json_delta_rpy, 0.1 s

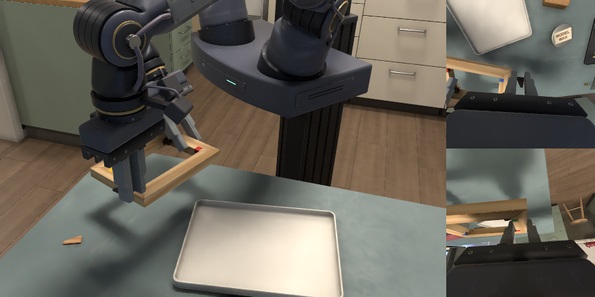R 432 298 893, -21 62 -76, -95 -31 0, 25. L 589 425 928, 0 1 -100, 90 43 0, 15. Camera 761 927 1316, -46 -71 -53, -84 54 0

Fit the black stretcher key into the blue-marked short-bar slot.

{"right": {"position": {"x": -1.9, "y": 13.5, "z": 0.0}, "rotation": {"roll": -0.2, "pitch": 0.1, "yaw": -3.9}, "grip": 0.00}, "left": {"position": {"x": -7.4, "y": -0.5, "z": 0.4}, "rotation": {"roll": 0.1, "pitch": 0.0, "yaw": 4.2}, "grip": 0.00}}
